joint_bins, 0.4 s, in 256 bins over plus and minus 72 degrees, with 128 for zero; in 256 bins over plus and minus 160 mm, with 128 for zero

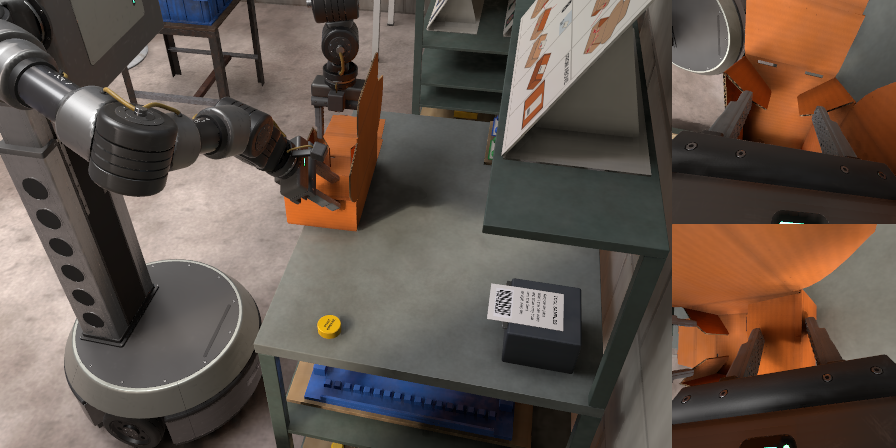R joints 87 31 -114 111 -30 -35 -36, 568 -100 901, 53 39 -76, 25 -92 -30, 52. L joints 94 11 -110 87 -67 7 78, 537 83 903, -2 -7 -100, 100 3 -2, 74. Torso joints 762. Base. Camera 858 -1053 1725, -21 71 -67, 97 25 -4

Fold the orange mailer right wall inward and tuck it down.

133 102 126 118 82 123 174 119 128 128 128 128 128 128 128 173 128 128 128 128
